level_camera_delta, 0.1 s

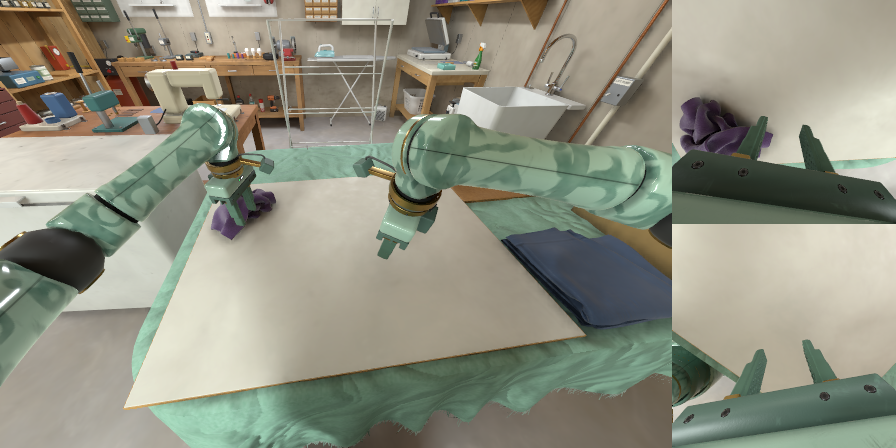R 102 317 306, -5 97 25, 43 -21 88, 51. L -223 360 441, 1 100 7, -23 7 -97, 45. Base. Head 0 42. Camera 1300, 0 67 74, 100 0 0

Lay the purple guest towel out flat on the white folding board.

R512495505503489498500 L476510504501484500500 B500500500
